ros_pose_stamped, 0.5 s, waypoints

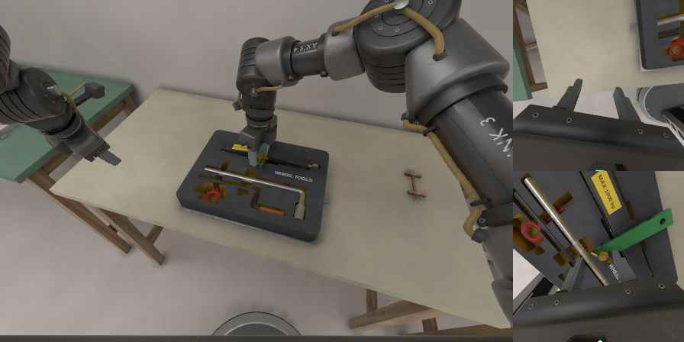R 580 -6 118, 0 0 -100, 83 -56 0, 50. L 498 361 219, 37 6 -93, -61 -74 -29, 58. Base. Head 0 50. Camera 128 1 596, 64 0 -77, 0 -100 0
right_pose: {position: {x: 0.5803, y: -0.0060, z: 0.1179}, orientation: {x: -0.884, y: -0.468, z: -0.001, w: 0.001}}
right_gripper: {position: 0.0498}
left_pose: {position: {x: 0.4976, y: 0.3613, z: 0.2193}, orientation: {x: -0.919, y: 0.347, z: -0.163, w: 0.096}}
left_gripper: {position: 0.0579}
base: {forward: 0.0000, left: 0.0000, turn_left: 0.000}
head: {pan: 0.001, tilt: 0.881}

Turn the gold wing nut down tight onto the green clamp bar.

right_pose: {position: {x: 0.5421, y: -0.0013, z: 0.1180}, orientation: {x: -0.798, y: -0.603, z: 0.000, w: 0.000}}
left_pose: {position: {x: 0.4971, y: 0.3601, z: 0.2200}, orientation: {x: -0.919, y: 0.347, z: -0.163, w: 0.096}}
base: {forward: -0.0001, left: 0.0000, turn_left: -0.001}
